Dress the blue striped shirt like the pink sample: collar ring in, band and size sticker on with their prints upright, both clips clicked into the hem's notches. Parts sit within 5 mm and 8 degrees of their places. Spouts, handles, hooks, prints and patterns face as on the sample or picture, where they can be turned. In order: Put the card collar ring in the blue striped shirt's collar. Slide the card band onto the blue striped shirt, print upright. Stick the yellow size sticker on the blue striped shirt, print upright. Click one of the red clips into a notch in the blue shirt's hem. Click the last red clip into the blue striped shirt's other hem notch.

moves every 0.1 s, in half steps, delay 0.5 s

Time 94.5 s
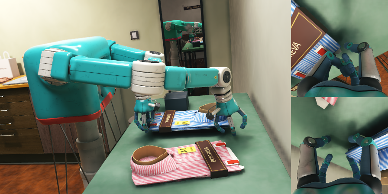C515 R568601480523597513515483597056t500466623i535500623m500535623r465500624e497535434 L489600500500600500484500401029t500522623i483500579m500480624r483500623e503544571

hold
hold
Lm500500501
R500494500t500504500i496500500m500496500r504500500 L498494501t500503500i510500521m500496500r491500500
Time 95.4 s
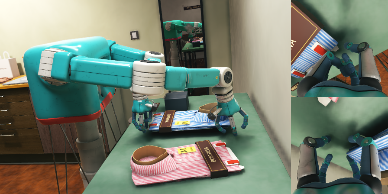C515 R569602480523597513514483598056t500466623i535500623m500535623r465500624e497535435 L486600501500600500484500401031t500522623i483500579m500478623r483500623e503545571

R447462484492502482500t500497501r495500501 L533472581473498477500
R423468473490502478500 L537476589480500478500
R404472470490502478500 L541476593488500483500
R391474469493502484500 L544474596497500488500
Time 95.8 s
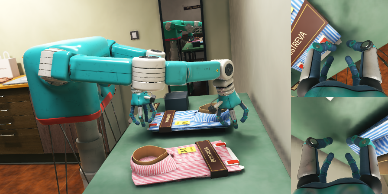C515 R570593480523596513514483598042t500472622i527500622m500527622r474500622e498532435 L488593505506599492484493402047t500530623i521500620m500470623r470500623e505543575

R387472466495502493500 L545472598504498489500
R386472464496500500500 L546472600509498492500
R385472467495500504500e445462448 L547472602512498493500
R390474467496500506500 L545474598512498493500
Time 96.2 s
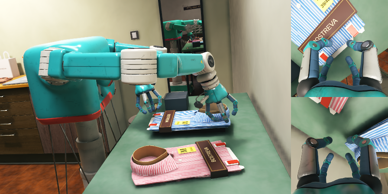C515 R555585474538592506513488598047t500470623i531500623m500530623r470500623e489523417 L497587526524593474482478404048t500530623i530500623m500469623r469500623e509540608

R394474468497500508500 L544474592511498495500
R412478473497500508500 L535478574509496496500
R437484481 L526484554507498497500
R463490490499500503500 L515490530505500498500
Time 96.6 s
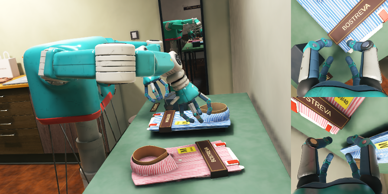C515 R534581467541591502514491599047t500470623i531500623m500530623r469500623e480519405 L507582545530593478481483403048t500530623i530500623m500469623r469500623e506534625

L506494513
hold
R500498500
hold
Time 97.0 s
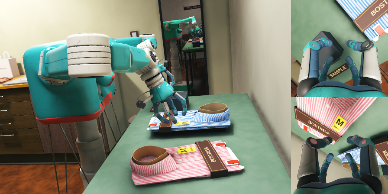C515 R513576461538593500515494599047t500470623i531500623m500530623r469500623e467512396 L515577564534593485483491402048t500530623i530500623m500469623r469500623e498526643

hold
L500498500
hold
hold
